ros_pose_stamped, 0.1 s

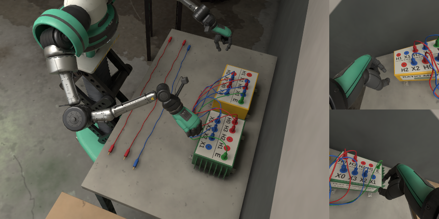R 570 -241 202, 15 9 -98, 94 -32 11, 10, tips 15 29 124, 15 64 126, 7 44 74, -10 40 66, -21 39 59. L 568 261 201, 16 -8 -98, -92 -37 -12, 10, tips 15 -29 124, 15 -64 126, 7 -43 74, -10 -40 65, -22 -40 58. Base. Camera 667 -858 1209, -19 54 -82, 94 35 1
right_pose: {position: {x: 0.5705, y: -0.2412, z: 0.2021}, orientation: {x: 0.808, y: 0.582, z: 0.087, w: 0.004}}
right_gripper: {position: 0.0099}
right_thumb: {thumb_x: 0.0149, thumb_y: 0.0290, thumb_z: 0.1244}
right_index: {index_x: 0.0153, index_y: 0.0642, index_z: 0.1255}
right_middle: {middle_x: 0.0066, middle_y: 0.0435, middle_z: 0.0741}
right_ring: {ring_x: -0.0097, ring_y: 0.0402, ring_z: 0.0655}
right_little: {little_x: -0.0211, little_y: 0.0390, little_z: 0.0594}
left_pose: {position: {x: 0.5682, y: 0.2611, z: 0.2011}, orientation: {x: -0.823, y: 0.561, z: -0.091, w: 0.011}}
left_gripper: {position: 0.0095}
left_thumb: {thumb_x: 0.0152, thumb_y: -0.0290, thumb_z: 0.1241}
left_index: {index_x: 0.0153, index_y: -0.0641, index_z: 0.1257}
left_middle: {middle_x: 0.0066, middle_y: -0.0430, middle_z: 0.0740}
left_ring: {ring_x: -0.0096, ring_y: -0.0404, ring_z: 0.0648}
left_little: {little_x: -0.0218, little_y: -0.0399, little_z: 0.0584}
base: {forward: 0.0000, left: 0.0000, turn_left: 0.000}

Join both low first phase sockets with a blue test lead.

right_pose: {position: {x: 0.5294, y: -0.2668, z: 0.1933}, orientation: {x: 0.794, y: 0.605, z: 0.020, w: 0.052}}
right_gripper: {position: 0.0102}
right_thumb: {thumb_x: 0.0150, thumb_y: 0.0282, thumb_z: 0.1242}
right_index: {index_x: 0.0149, index_y: 0.0643, index_z: 0.1250}
right_middle: {middle_x: 0.0066, middle_y: 0.0437, middle_z: 0.0742}
right_ring: {ring_x: -0.0098, ring_y: 0.0404, ring_z: 0.0654}
right_little: {little_x: -0.0208, little_y: 0.0389, little_z: 0.0595}
left_pose: {position: {x: 0.5269, y: 0.2888, z: 0.1922}, orientation: {x: -0.808, y: 0.586, z: -0.024, w: 0.056}}
left_gripper: {position: 0.0096}
left_thumb: {thumb_x: 0.0152, thumb_y: -0.0284, thumb_z: 0.1239}
left_index: {index_x: 0.0152, index_y: -0.0639, index_z: 0.1257}
left_middle: {middle_x: 0.0064, middle_y: -0.0432, middle_z: 0.0740}
left_ring: {ring_x: -0.0096, ring_y: -0.0405, ring_z: 0.0659}
left_little: {little_x: -0.0212, little_y: -0.0394, little_z: 0.0594}
base: {forward: 0.0002, left: 0.0000, turn_left: 0.000}
